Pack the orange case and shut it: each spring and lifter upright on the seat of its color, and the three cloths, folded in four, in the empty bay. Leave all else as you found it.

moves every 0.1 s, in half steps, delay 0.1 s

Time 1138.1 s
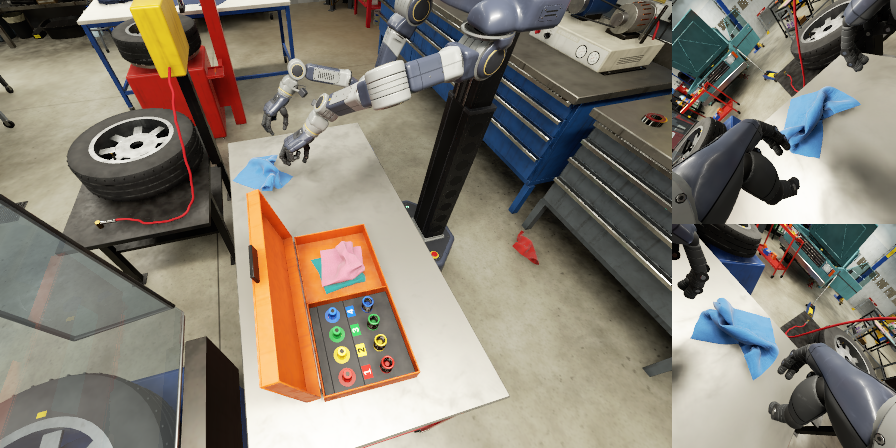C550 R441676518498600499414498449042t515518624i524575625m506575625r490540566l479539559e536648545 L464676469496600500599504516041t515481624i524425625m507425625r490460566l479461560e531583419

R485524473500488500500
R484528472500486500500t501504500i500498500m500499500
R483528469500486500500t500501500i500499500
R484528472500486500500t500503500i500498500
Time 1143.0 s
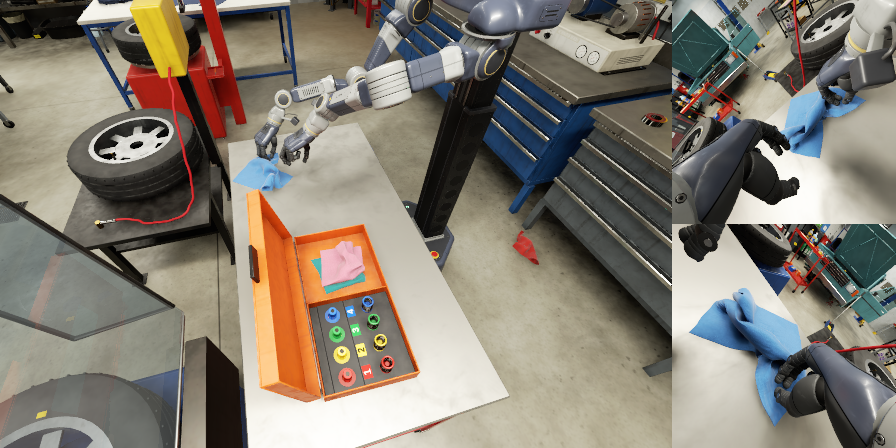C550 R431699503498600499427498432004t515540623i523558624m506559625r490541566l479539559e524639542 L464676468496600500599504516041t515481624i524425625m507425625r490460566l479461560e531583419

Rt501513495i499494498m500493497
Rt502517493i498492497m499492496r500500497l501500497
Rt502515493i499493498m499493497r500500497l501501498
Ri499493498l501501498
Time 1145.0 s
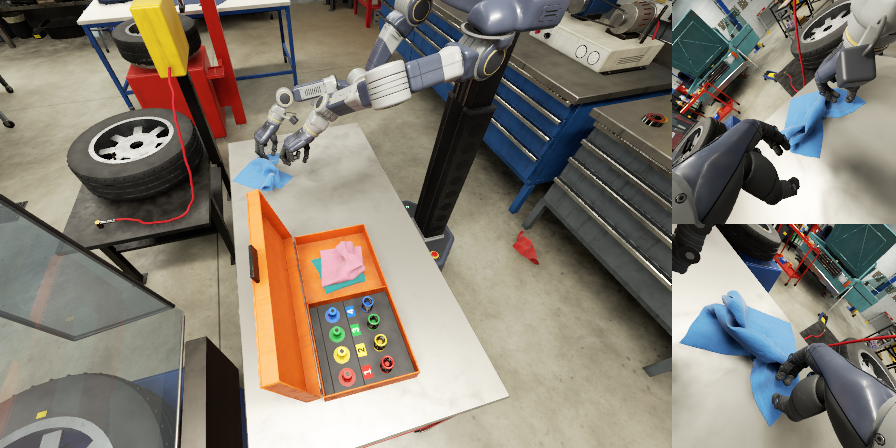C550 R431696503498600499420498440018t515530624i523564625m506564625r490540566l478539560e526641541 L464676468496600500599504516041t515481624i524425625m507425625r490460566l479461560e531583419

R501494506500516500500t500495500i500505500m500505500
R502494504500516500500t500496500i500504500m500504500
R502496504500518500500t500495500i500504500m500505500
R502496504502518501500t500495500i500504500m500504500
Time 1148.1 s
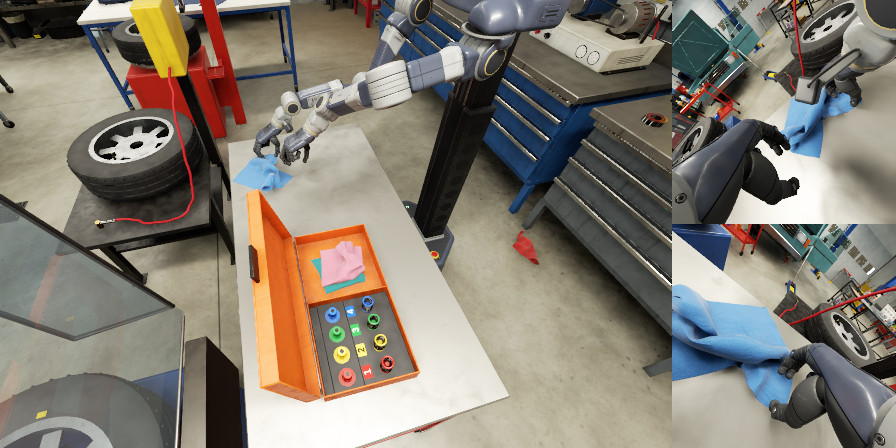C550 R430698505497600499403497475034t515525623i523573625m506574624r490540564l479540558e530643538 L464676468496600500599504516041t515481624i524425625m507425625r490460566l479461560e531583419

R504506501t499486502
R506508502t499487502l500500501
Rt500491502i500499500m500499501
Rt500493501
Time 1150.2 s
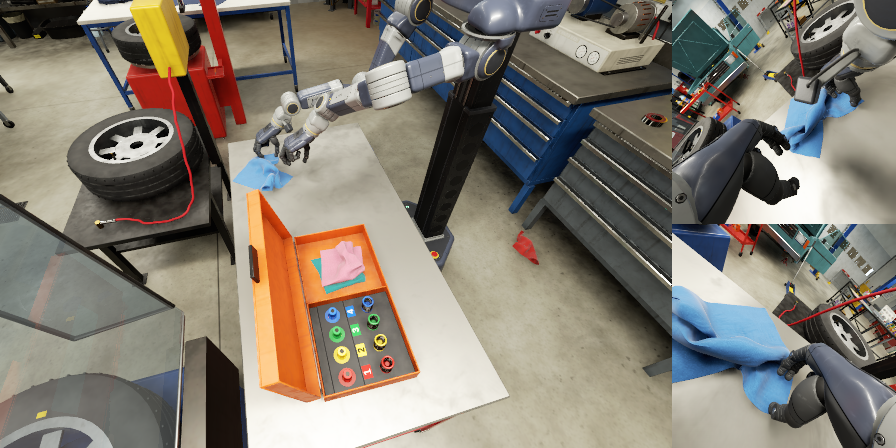C550 R430698505496600499403496475041t514517625i524574626m506574625r490540566l479539559e531643539 L464676468496600500599504516041t515481624i524425625m507425625r490460566l479461560e531583419

R511512506498500509500
R508514503498500506500t501488500i500505500m500505500
hold
Rt501489500
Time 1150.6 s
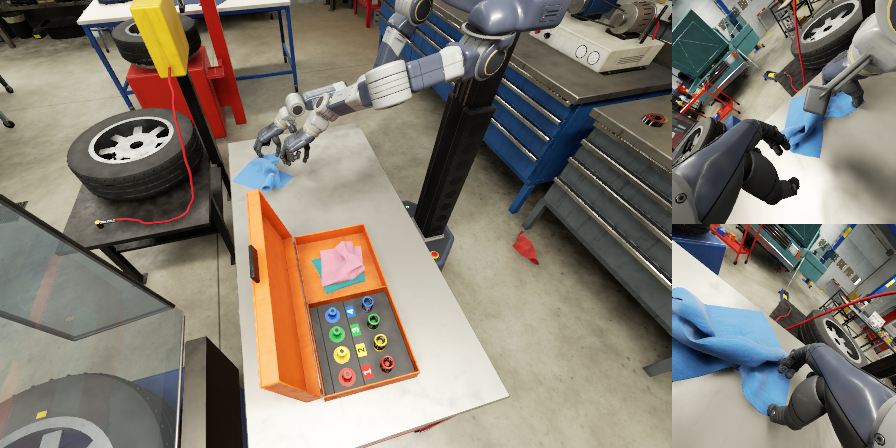C550 R430697505489599497404488476048t515514624i524578626m506577626r490540566l479539559e535646540 L464676468496600500599504516041t515481624i524425625m507425625r490460566l479461560e531583419

Rt501490500i500502500m500502500
R508516503501500498500t501489500i500504500m500504500
R506516505502500497500
R505516504502500494500t501489499i500505500m500505500
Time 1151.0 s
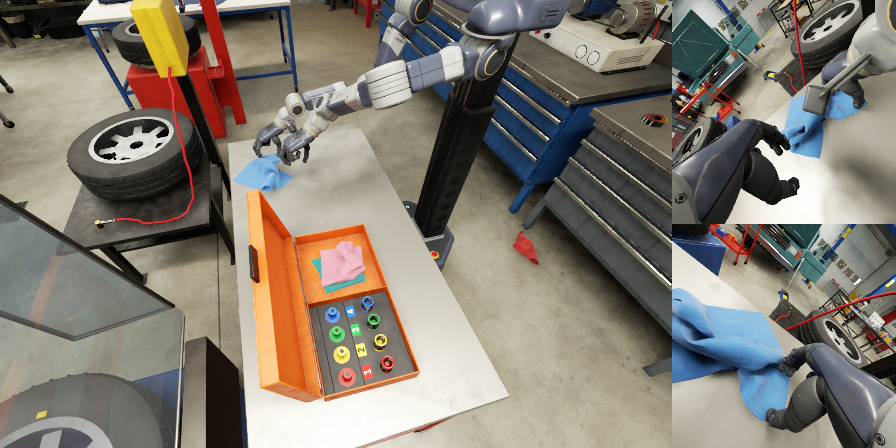C550 R430697505489599497404489476058t515508624i524581626m506581626r490540566l479539559e534646540 L464676468496600500599504516041t515481624i524425625m507425625r490460566l479461560e531583419

R503516502502500491500
R502516504502500491500
R502514504503500492500t500501501i500499500m500498500
R503512502502500494500t500512501i500495500m500494499r500500499l500500499
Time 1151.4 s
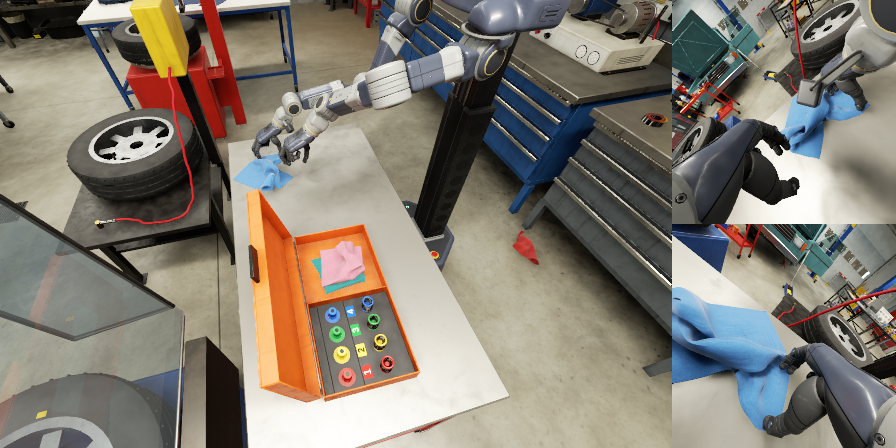C550 R430698505495600499403495475071t516500624i524585626m506586626r490540566l479539559e531643539 L464676468496600500599504516041t515481624i524425625m507425625r490460566l479461560e531583419

R506510502501500496500t500523500i499491499m500490498r500500497l501500497
Rt501531498i499488499m500488498
R503512502t501523498i499490499m500490499r500500497
Rt501512499i500492500m500492500r500500497l501500498
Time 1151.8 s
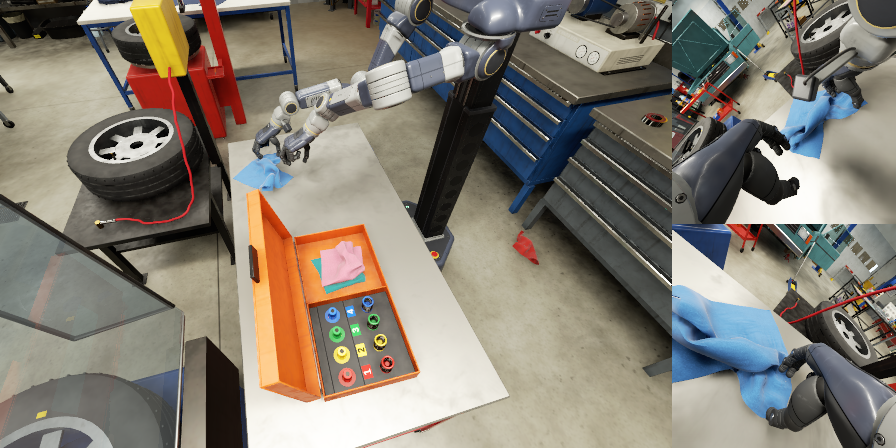C550 R430698505499600500403499476046t515516624i523577625m506576624r490540563l479539557e529642538 L464676468496600500599504516041t515481624i524425625m507425625r490460566l479461560e531583419

Rt500501500i500494500m500494500l500500498
Rt499497501m500496501r500500497l500500498
R508512503t499498501i500497500l500500498
Rt499495501i501501500m500502501r500500499l500500499
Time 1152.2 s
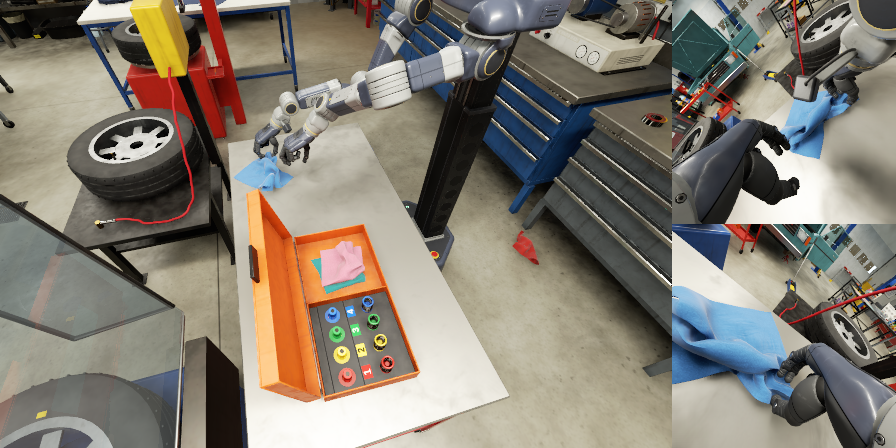C550 R429699505498600499403498476026t516527623i523569625m506568624r490540561l479539555e529642538 L464676468496600500599504516041t515481624i524425625m507425625r490460566l479461560e531583419

Rt499488502i501509501m500510501r500500502l500500502
Rt499483502i501515501m500516501r499501505l500501504
Rt499482501i500515500m500516500l500500505
Rt500483501i500511500m500512500r500501503
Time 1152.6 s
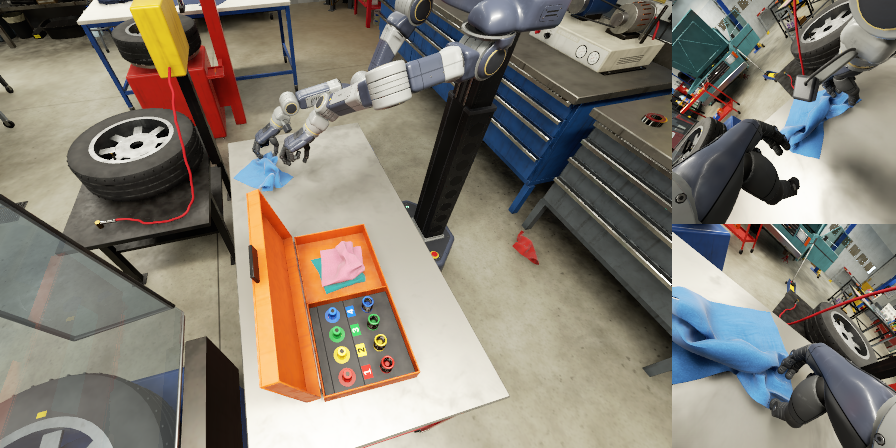C550 R429698505498600499403498476043t515520624i524579626m506578625r490540563l479540557e529642538 L464676468496600500599504516041t515481624i524425625m507425625r490460566l479461560e531583419

Rt500485500i500504500m500507500r500500502l500499502
Rt500488500m500501500
Rt501493500i500497500m500497500
Rt501506500i500499500m500498500
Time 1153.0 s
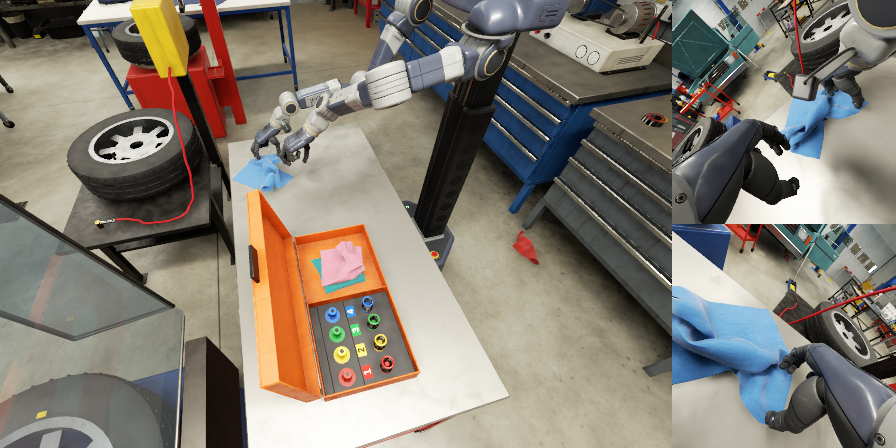C550 R429698505499600500403499476065t514505624i524585626m506586625r490540565l478539559e529642538 L464676468496600500599504516041t515481624i524425625m507425625r490460566l479461560e531583419

Rt501519499i499494500m500495500r500500498l501500498
Rt502529497i499491500m500491499r500500497
R506512502t502531495i499489499m500489498l501501497
Rt502522496i500489498m500489498r500500497
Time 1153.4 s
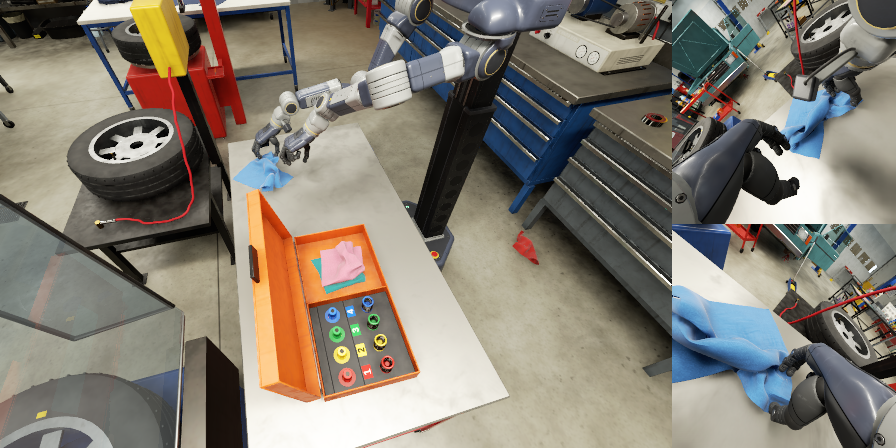C550 R430698505499600500403499476040t515524623i523579626m506579624r490540563l479539558e529642538 L464676468496600500599504516041t515481624i524425625m507425625r490460566l479461560e531583419

Rt501508499i500491499
Rt500497502i500496500m500498501r500500499
Rt499486504i500504501m500504502r500500502l500500501
Rt499479503i501508501m500508502l500499503
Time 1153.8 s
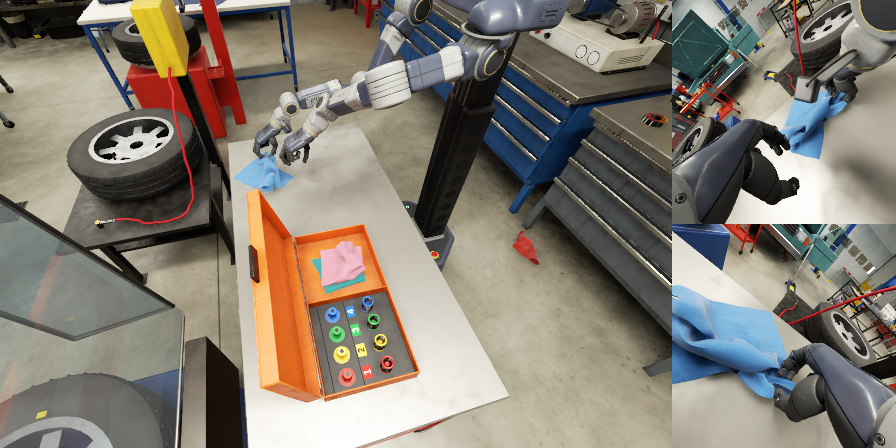C550 R429699505498600499403498476020t516536621i523571624m506571624r490540561l479540556e529642538 L464676468496600500599504516041t515481624i524425625m507425625r490460566l479461560e531583419

Rt499479502i501509501m500508501
Rt499480502i501507501m500507501r500500502l500500502
Rt499483501i500503500m500505501r500500502l500500501
Rt500486501r500500502
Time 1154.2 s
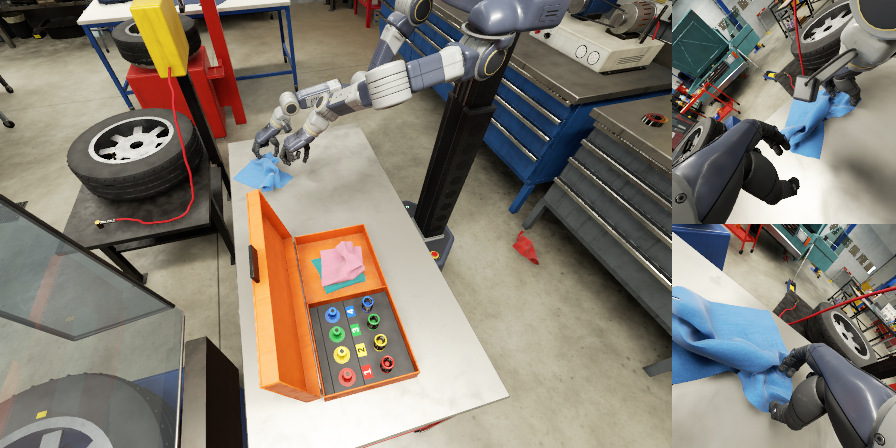C550 R429698505498600499403498476047t515517624i524580626m506580625r490540564l479539559e529642538 L464676468496600500599504516041t515481624i524425625m507425625r490460566l479461560e531583419

Rt500491501i500497500m500500501
Rt501504500i500498500m500499500
Rt501518499i499494500m500494499r500500498l501500499
Rt502528496i499491499m500490498r500500497l501500497
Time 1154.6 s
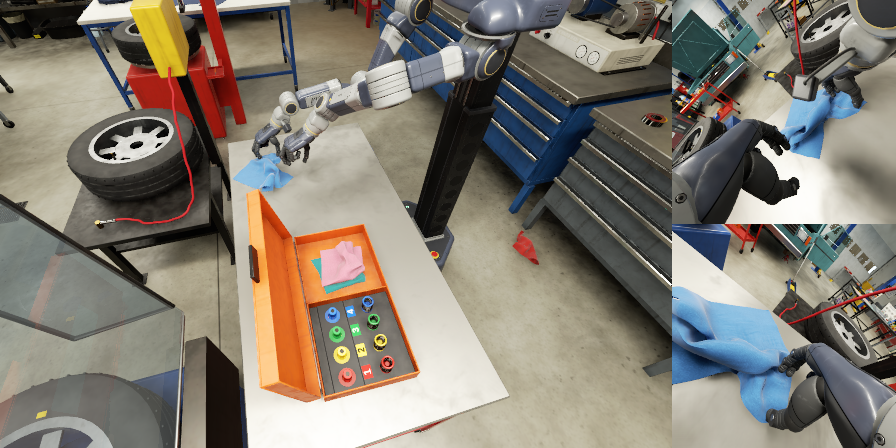C550 R429698505499600500403499476055t515510624i524578625m506580625r490540566l478539559e529642538 L464676468496600500599504516041t515481624i524425625m507425625r490460566l479461560e531583419

Rt502531494i499489498m500488497
Rt502522495i499490498m500490498r500500497
Rt501508498i500494499l500500498
R508510503t500497502i500499501m500499501l500500499
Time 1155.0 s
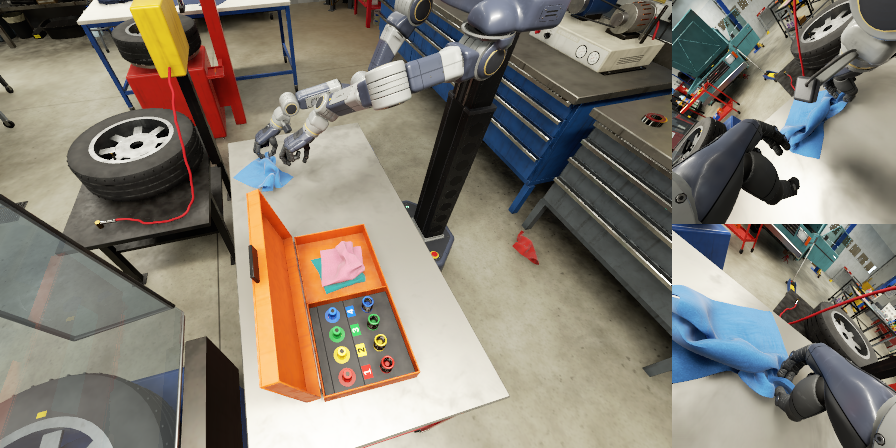C550 R429699505498600500403498476011t517541619i522567623m506567623r490540562l479539556e529642538 L464676468496600500599504516041t515481624i524425625m507425625r490460566l479461560e531583419

Rt499487504i501505502m500504502r500500502l500500501
Rt499481504i501508502m500507502r500501504l500500504
Rt499481503i501509502m500507502r500500504
R504512501t499482502i501508501m500507501l500500502
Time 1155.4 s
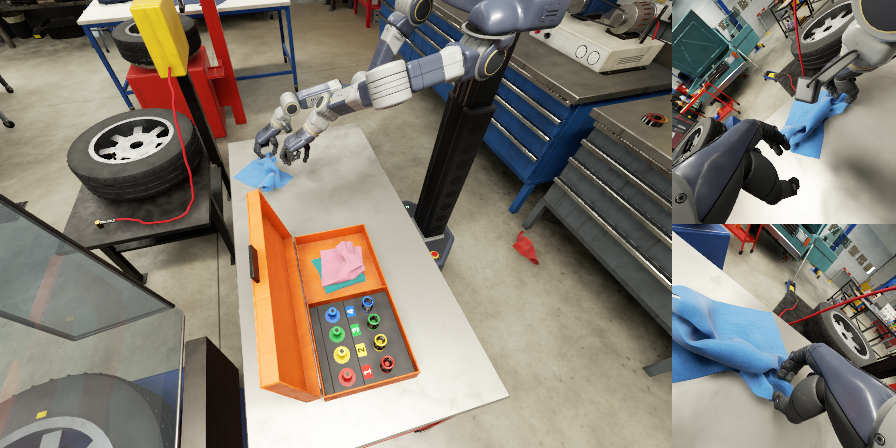C550 R430699505498600499403498476025t516531622i523570625m506571624r490540564l479539558e530642538 L464676468496600500599504516041t515481624i524425625m507425625r490460566l479461560e531583419

Rt499485502i501506501m500505501l500500501
Rt499487502
Rt500489501
Rt500491501i500499500
